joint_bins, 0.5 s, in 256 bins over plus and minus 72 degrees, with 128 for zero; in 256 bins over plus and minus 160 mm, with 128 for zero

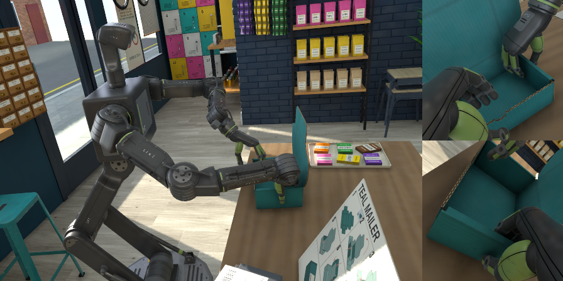R joints 60 34 -50 54 96 -80 -74, 575 -228 855, 0 6 -100, 14 99 6, 7, tips 16 38 123, 22 59 125, 4 61 125, -13 63 121, -27 65 109. L joints 83 15 -96 104 38 -63 96, 480 -107 928, 4 -33 -94, -98 19 -11, 43, tips 15 -18 125, 21 -76 126, 4 -76 126, -12 -77 121, -27 -78 109. Torso joints 412. Base. Camera 454 -1209 1523, -9 91 -40, 99 4 -12

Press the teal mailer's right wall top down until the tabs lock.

128 128 128 128 128 128 128 0 127 129 128 128 125 127 128 126 128 129 127 128 128 128 128 130 102 120 114 106 121 124 118 128 128 128 128 128 128 128 128 128 128 128 128 128 128 128 128 128 128 128
